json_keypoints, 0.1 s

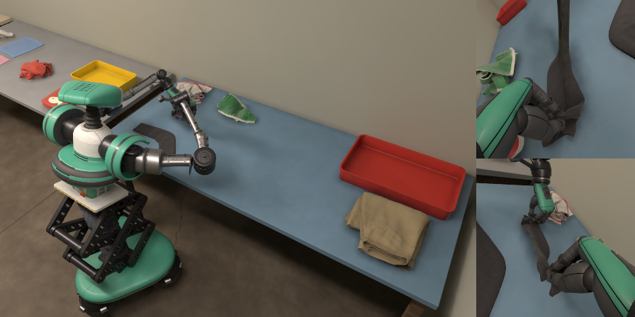R 522 -130 147, 1 9 -100, 88 47 5, 0, tips 16 43 125, 22 49 125, 6 52 126, -13 47 122, -28 49 109. L 674 69 16, -6 -1 -100, -4 100 -1, 0, tips 15 -36 125, 21 -50 126, 4 -50 125, -12 -47 122, -28 -49 110. Base. Camera -596 -1229 1296, 60 42 -68, 55 -83 -3
{"right": {"points": [521.4, -140.2, 266.5, 513.2, -134.4, 146.5, 530.8, -125.0, 147.4], "thumb": [16.1, 43.3, 124.8], "index": [21.8, 49.2, 125.3], "middle": [5.6, 51.6, 125.7], "ring": [-12.6, 47.3, 121.8], "little": [-28.0, 48.6, 109.2]}, "left": {"points": [681.6, 70.4, 135.6, 673.8, 79.2, 15.8, 674.7, 59.2, 15.9], "thumb": [15.1, -35.8, 124.6], "index": [21.5, -50.0, 125.6], "middle": [3.5, -50.0, 124.6], "ring": [-12.2, -46.9, 121.9], "little": [-27.6, -49.0, 109.5]}, "base": [0.0, 0.0, 0.000]}

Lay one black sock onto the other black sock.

{"right": {"points": [522.2, -140.3, 266.1, 513.9, -134.5, 146.1, 531.5, -125.0, 147.0], "thumb": [21.6, 86.0, 97.9], "index": [17.5, 24.3, 111.7], "middle": [4.8, 37.3, 117.8], "ring": [-12.6, 47.5, 121.7], "little": [-27.9, 49.3, 109.1]}, "left": {"points": [682.1, 70.7, 131.4, 673.9, 79.4, 11.5, 674.8, 59.5, 11.7], "thumb": [21.1, -80.1, 98.9], "index": [18.1, -23.6, 111.4], "middle": [4.9, -39.2, 118.2], "ring": [-12.2, -47.5, 121.9], "little": [-27.5, -49.0, 109.5]}, "base": [0.1, -0.1, 0.000]}
